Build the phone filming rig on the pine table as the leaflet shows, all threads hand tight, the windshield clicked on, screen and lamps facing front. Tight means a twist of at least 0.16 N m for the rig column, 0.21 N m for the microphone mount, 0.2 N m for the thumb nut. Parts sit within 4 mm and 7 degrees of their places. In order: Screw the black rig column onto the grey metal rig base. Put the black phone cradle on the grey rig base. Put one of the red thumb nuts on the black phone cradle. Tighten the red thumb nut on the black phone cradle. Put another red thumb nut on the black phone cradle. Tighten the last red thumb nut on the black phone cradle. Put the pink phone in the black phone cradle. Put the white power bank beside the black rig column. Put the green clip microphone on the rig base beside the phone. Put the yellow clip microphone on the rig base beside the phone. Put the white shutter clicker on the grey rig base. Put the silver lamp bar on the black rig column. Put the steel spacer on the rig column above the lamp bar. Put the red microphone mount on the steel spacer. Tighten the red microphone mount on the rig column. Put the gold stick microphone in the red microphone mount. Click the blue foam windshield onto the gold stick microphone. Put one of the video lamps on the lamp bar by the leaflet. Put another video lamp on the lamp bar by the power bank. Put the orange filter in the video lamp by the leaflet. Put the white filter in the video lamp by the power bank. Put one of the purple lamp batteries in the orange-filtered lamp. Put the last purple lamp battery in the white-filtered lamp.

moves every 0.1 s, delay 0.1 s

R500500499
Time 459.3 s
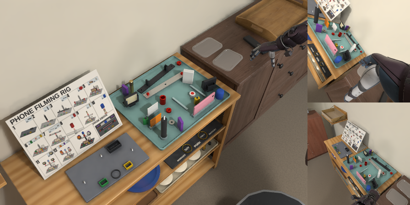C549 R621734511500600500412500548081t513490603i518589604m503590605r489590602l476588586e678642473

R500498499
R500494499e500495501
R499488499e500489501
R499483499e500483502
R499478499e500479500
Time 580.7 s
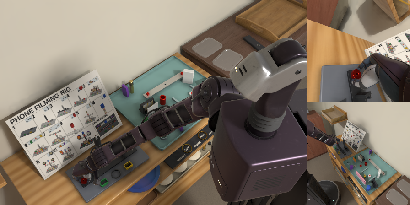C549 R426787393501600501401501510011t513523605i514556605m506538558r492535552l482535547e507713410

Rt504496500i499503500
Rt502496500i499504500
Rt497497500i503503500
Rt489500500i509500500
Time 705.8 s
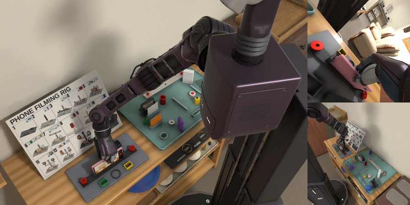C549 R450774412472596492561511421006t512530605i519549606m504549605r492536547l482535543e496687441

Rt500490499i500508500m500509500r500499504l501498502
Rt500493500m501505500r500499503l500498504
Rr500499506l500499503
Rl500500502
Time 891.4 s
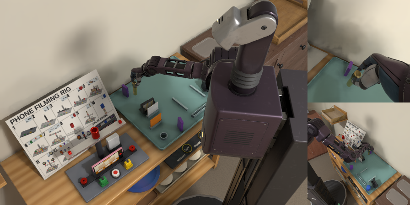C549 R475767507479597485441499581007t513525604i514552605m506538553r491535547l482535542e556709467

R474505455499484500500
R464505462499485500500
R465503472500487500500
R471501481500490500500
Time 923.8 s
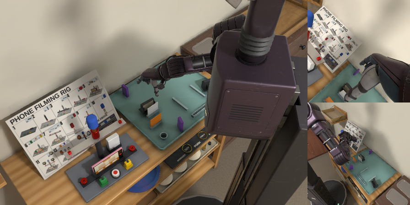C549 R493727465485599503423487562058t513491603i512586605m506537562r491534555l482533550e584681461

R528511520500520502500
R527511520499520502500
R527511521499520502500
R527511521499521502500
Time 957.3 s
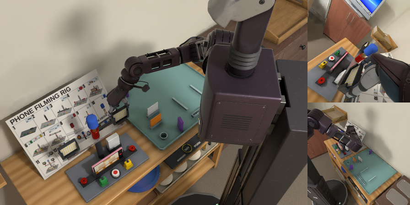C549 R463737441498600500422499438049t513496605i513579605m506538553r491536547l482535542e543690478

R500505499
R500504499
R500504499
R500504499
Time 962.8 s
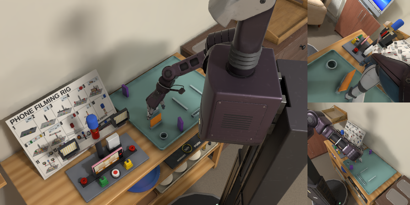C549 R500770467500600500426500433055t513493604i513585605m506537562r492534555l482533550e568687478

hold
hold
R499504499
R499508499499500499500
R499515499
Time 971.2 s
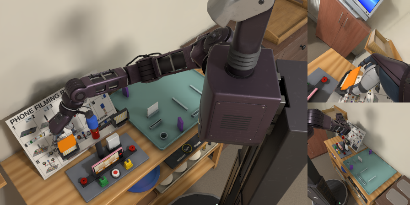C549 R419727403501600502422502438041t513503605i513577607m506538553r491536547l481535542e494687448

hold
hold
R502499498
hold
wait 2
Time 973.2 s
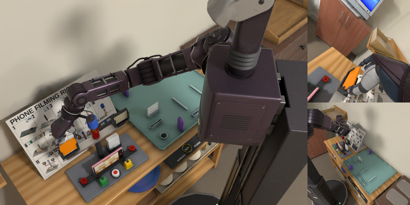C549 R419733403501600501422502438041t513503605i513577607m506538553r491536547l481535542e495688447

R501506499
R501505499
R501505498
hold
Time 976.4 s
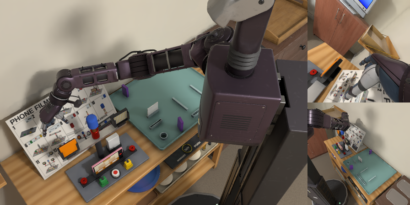C549 R407728416501600501422502438054t513494604i513585605m506536562r492534555l482533550e488680446

B501502491
B503506475
B505510458
B507513444
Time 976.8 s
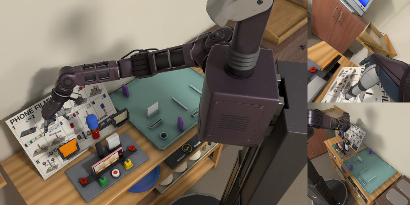C549 R408728422501600501419502441054t513494604i513585605m506536562r492534555l482533550e490680447

B509515435
B509515431
B508515434
B507513442
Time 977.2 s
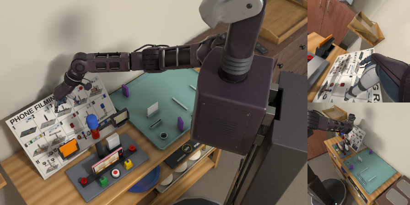C549 R415728444502600501409502458054t513494604i513585605m506536562r492534555l482533550e499680453

B506511453
B504506471
B502503488
hold
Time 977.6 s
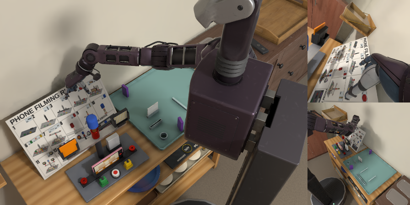C549 R421728457502600501405502469054t513494604i513585605m506536562r492534555l482533550e507680457

hold
hold
R502500500
R512506510500498500500
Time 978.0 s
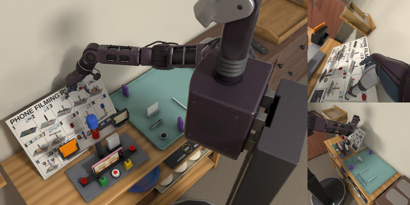C549 R421728457502600501405502469054t513494604i513585605m506536562r492534555l482533550e507680457

R525513521500495500500
R537519530500493500500
R542521533500493501500
R544523532500493501500
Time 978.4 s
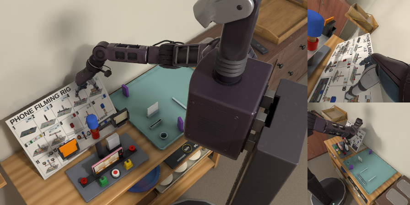C549 R431734466502600501407502462054t513494604i513585605m506536562r492534555l482533550e514683461

R545523530500492500500
R547524528500492500500
R548523525499492500500
R551524521500492500500
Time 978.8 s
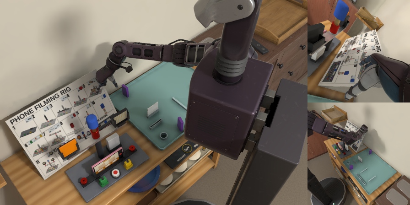C549 R449743479500600501412501453054t513494604i513585605m506536562r492534555l482533550e527686467

R552523516500492500500
R553524509500492500500
R554523503500493500500
R555524499500493500500
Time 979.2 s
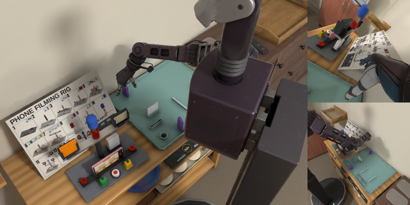C549 R470753485500600501418500443054t513494604i513585605m506536562r492534555l482533550e541689470

R555524496499492500500
R551525495499492500500
R544526495500493500500
R529526497
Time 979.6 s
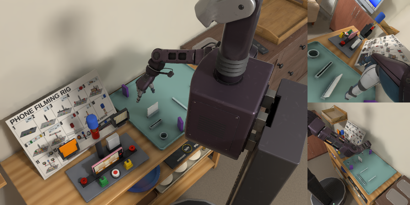C549 R491763484499600500424499435054t513494604i513585605m506536562r492534555l482533550e556691469

R514523498500498499500
R504514498
hold
hold
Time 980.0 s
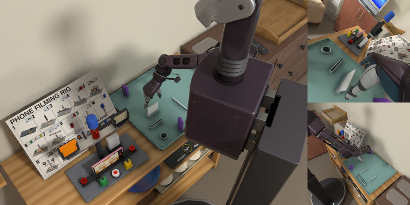C549 R496770484500600500426500433054t513494604i513585605m506536562r492534555l482533550e558694467

hold
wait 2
R499500500
hold
hold
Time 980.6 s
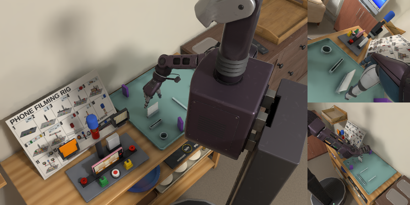C549 R496770484500600500426500433054t513494604i513585605m506536562r492534555l482533550e558694467

hold
R499503499
R499508500500499500500
R500515500
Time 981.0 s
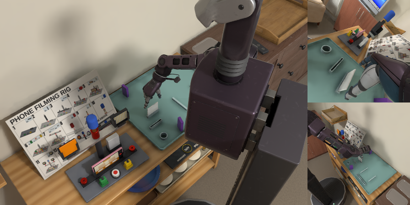C549 R496771484500600500426500433054t513494604i513585605m506536562r492534555l482533550e557694467

R500518499
R500515499
R500508499
R500503499
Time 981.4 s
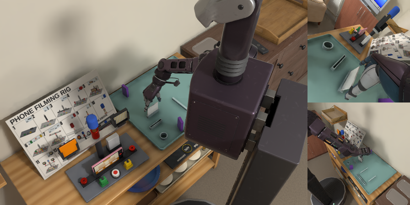C549 R496777484500600500426500432054t513494604i513585605m506536562r492534555l482533550e551696464

hold
hold
hold
Rt500505500i500494500
hold
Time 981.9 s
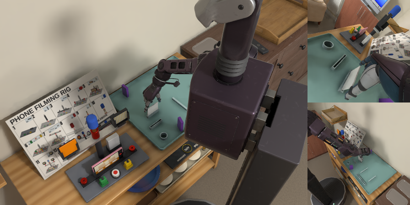C549 R496778484500600500426500432054t513494605i513585605m506536562r492534555l482533550e550697464

Rt500504500i500495500
Rt500504500i500495500
Rt500504500i500494500
Rt500504500
Rt500502500
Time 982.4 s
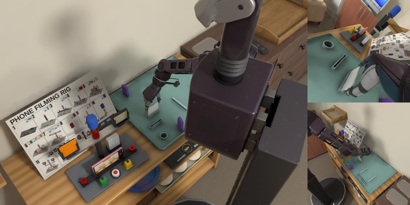C549 R496778484500600500426500432043t513500605i513576605m506536562r492534555l482533550e550697464

Rt500510501i500490501m500500499r500500499l500500499
Rt500517501i501483500m500500497r500500497l501500498
Rt500519500i501481499
R500498499m500500497l501500498
R500496499t501519500m500500497r500500498l500500498
R500493499r500500498l500500498
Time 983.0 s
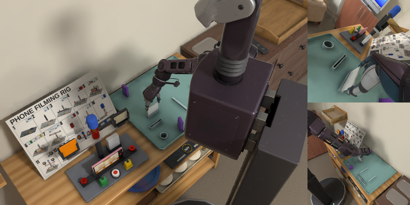C549 R496778484500600500426500432041t513501605i512574605m506536559r492534553l483533548e550696464

R500490499m500500497r500500498l500500498
R500485499
R500479499m500500497r500500498l500501498e517490510
R500479499
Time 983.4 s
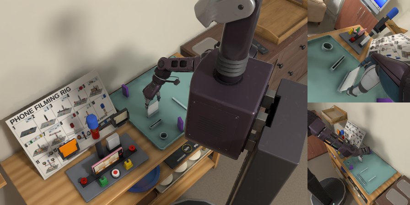C549 R496774484500600500426500432041t513501605i512574605m506536556r492533551l482533545e554695465

hold
Rm500501499r500501499l500501499
hold
hold
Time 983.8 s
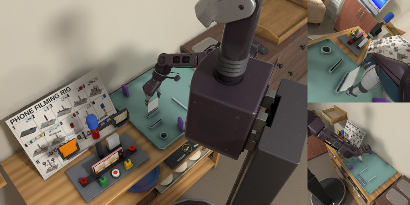C549 R496769484500600500426500432041t513501605i512574605m506536554r492533549l482534544e558693468

R496483497m500501499r500501499l500501499
R491467495500501500500
R482457492
R473458488500501500500
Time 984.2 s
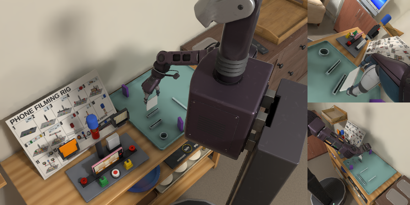C549 R495763483500600500426500433042t513501605i512574605m506538552r492535548l482535543e560691470

R465460485500501500500t500519499r499501499
R462464482499501500500
R460466479499501501500
R462466475
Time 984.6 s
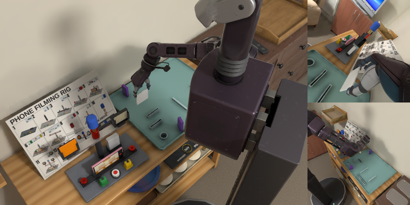C549 R482747478500600500425500434042t513501605i512574605m506538552r491536547l482535543e558687473

R468466471500501500500
R473465466500502500500
R480466462
R486466458
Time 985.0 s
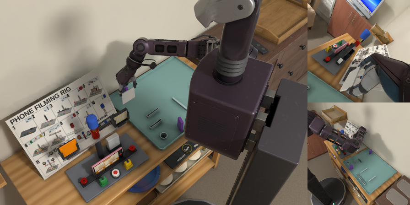C549 R469734468500600500424500435042t512501605i512574605m506538552r491536547l482535543e550686474

R492467455500501500500
R495469454
R497474453499501500500e491494503
R498482458499501500500e490493503
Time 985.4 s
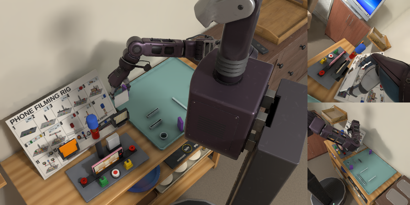C549 R465721451500600501423500436042t512501605i512574605m506538552r491536547l482535543e546686473

R499497472
R499509487
R500511496
hold
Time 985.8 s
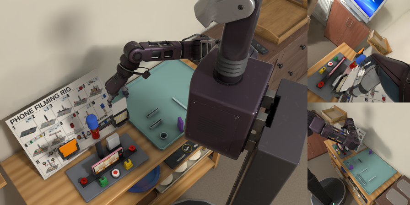C549 R464719439500600500422500437042t512501605i512574605m506538552r491536547l482535543e544685473

hold
R500500499
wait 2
R501501499500501500500
R501502499
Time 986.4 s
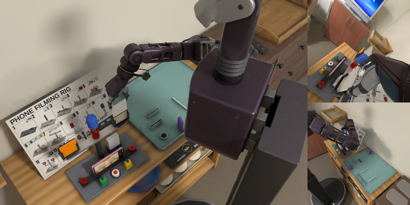C549 R464720439500600500422500437042t512501605i512574605m506538552r491536547l482535543e544686473

R501503498500501500500
R500504498
R500505498
R500505499
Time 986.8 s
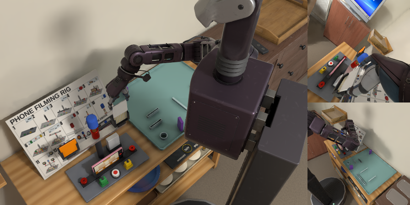C549 R465722439500600499422499438042t512501605i512574605m506538552r491536547l482535543e544686473

R500504499
R499504500
R498504501
R498504501
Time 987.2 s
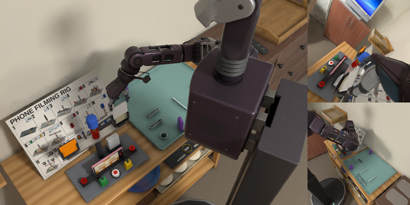C549 R464723439500600499422499438042t512501605i512574605m506538552r491536547l482535543e545687472

R499504500
R500504499
R500505499
R500505499
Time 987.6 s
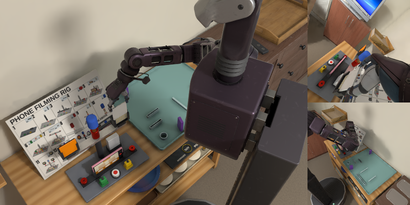C549 R464725440500600499422499438042t512501605i512574605m506538552r491536547l482535543e545687472

R500505499
R500504499
hold
hold
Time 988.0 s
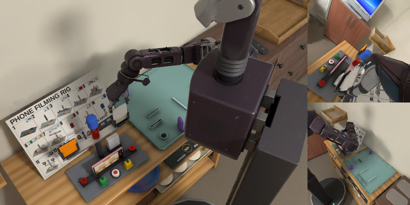C549 R464727440500600499422500438042t512501605i512574605m506538552r491536547l482535543e545688471

hold
R501500498
R501500498501500500500
R501502498
R500504498501500500500
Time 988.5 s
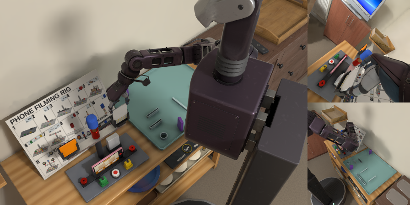C549 R464727440500600500422500438042t512501605i512574605m506538552r491536547l482535543e545688471

R500505498
R500505498t502519500
R500505499
R500506499
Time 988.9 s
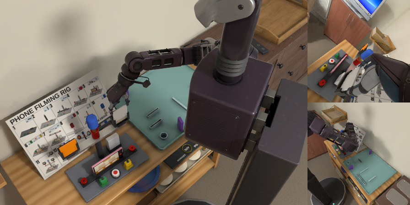C549 R464729439500600501422500438042t512501605i512574605m506538552r491536547l482535543e545689471

R500506499
R500506499
R500506499
R500505498
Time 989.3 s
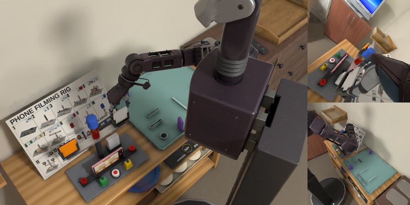C549 R464732439500600501422500438042t513501605i512574605m506538552r491536547l482535543e545690470

R500505498
R500505499
R500506499
R500506499t500519500
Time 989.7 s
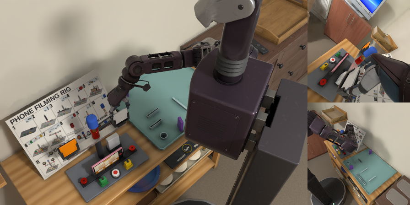C549 R464734439500600501422500438042t513501605i512574605m506538552r491536547l482535543e545690470

R500504499
R500502499
hold
R500500499
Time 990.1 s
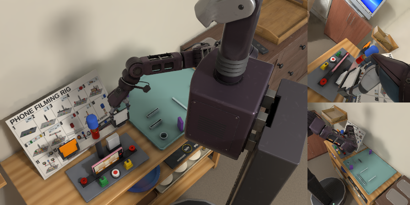C549 R464735439500600501422500438042t513501605i512574605m506538552r491536547l482535543e546691469

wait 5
Rt500519500i502483499
Rt500509500i501492500
Rt500499500i499500500
Rt500497500i499502500
Rt500496500i500504500
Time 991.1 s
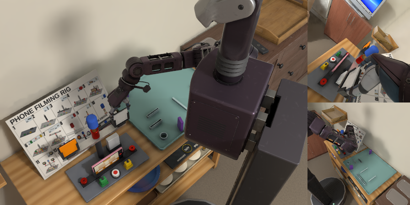C549 R464735439500600501422500438045t513499604i512575605m506538552r491536547l482535543e546691469

Rt500492500i500510500m500499503r500500501l500499502
Rt500495500i501509500m500498506r500499503l500499503
Rt500498500m500499507r501497504l501498505
Ri501500500m500500506r500499505l500499503
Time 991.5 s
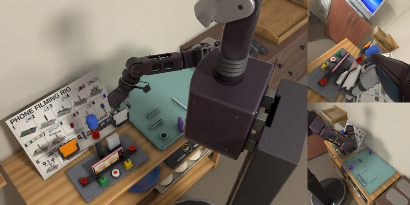C549 R464736439500600501422500438056t513492604i512585605m506536556r491535549l481534545e546691469

R500491499m500500504l500500503
R500478500500501500500r500500502l500500501
R504474513500505500500m500500502r500500502l500500501
R510482531500511500500l501500501
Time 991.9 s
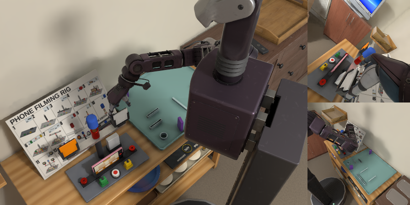C549 R464730440500600501421500439054t513493604i513585605m506536561r492534553l482533548e545690470

R506492546500516500500r500500502
R493500549500518500500
R475504540500518500500l500500501
R459505525500516500500
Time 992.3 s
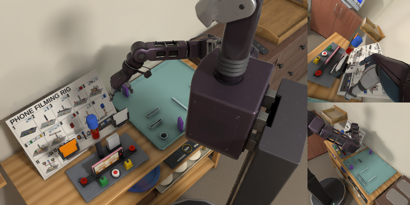C549 R464728457500600500410500457055t513493604i513585605m506536563r492534555l482534549e550685474

R457505512501514500500l500499501
R465503505501510500500
R479501501501506500500
R491500499
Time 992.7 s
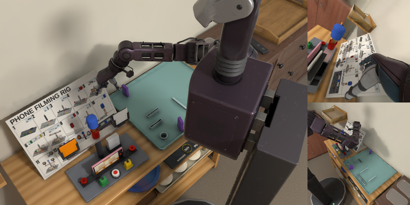C549 R449729463500600500404500473055t513493604i513585605m506536563r492534555l482533550e539687471

hold
hold
hold
hold
hold
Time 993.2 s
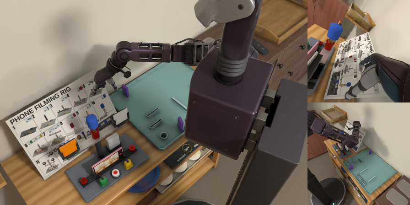C549 R448730463500600501403500474055t513493604i513585605m506536563r492534555l482533550e536687470

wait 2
R500500498500501500500 B500500499
B498503493
B495508482
B491514468
B488520456
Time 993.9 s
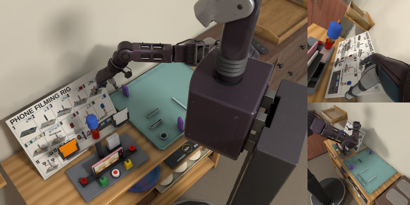C549 R450730464500600500403500477055t513493604i513585605m506536563r492534555l482533550e539688468

R502498497 B486524446
B484528437
B483531430
B481534424
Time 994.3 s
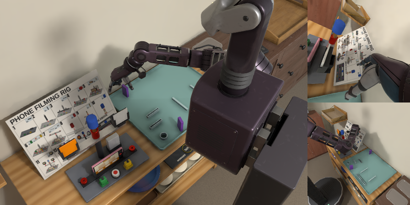C549 R466730466500600501400500492055t513493604i513585605m506536563r492534555l482533550e554688458

B480536421
B480536420
B481535422
B482534425
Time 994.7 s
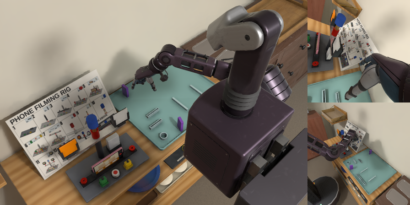C549 R490730466500600500401500514055t513493604i513585605m506536563r492534555l482533550e574687439

B483531431
B484527438
B486523448
B489518460
